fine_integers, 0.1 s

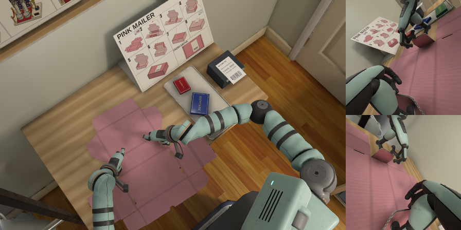R 570 55 911, 9 7 -99, 80 59 11, 33, tips 12 6 92, 13 67 91, 5 37 63. L 590 215 910, 6 -8 -99, -62 78 -10, 31, tips 12 -8 91, 13 -67 91, 5 -36 62. Base. Camera 217 257 2222, 28 -23 -93, -64 -77 0
57046,5540,91091,13879,27578,1578,3305,1185,622,9238,1301,6710,9135,514,3663,6270,59046,21453,91043,-10309,29294,-1501,3135,1186,-797,9139,1312,-6734,9114,512,-3649,6243,0,0,0

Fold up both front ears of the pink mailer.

53146,2691,92656,13987,27491,1692,2965,1285,1022,9038,1292,6762,9135,514,3693,6270,55964,25057,92692,-10419,29206,-1620,2923,1243,-1035,9051,1300,-6787,9114,484,-3650,6267,-27,-2,1
